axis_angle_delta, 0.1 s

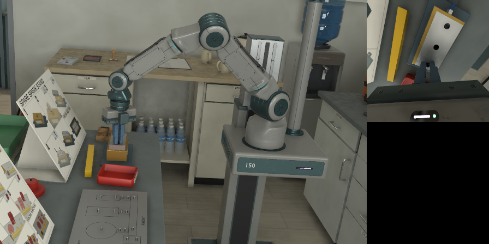R 119 -544 82, 0 -1 -100, -49 87 -1, 9. Base. Camera 1688 -458 734, -94 8 -34, 6 99 9

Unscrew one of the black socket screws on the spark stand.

position: 0.0 -0.1 0.1; rotation: 0.00 0.00 1.00 32.0; gripper: 0.0
base: 0.0 0.0 0.0
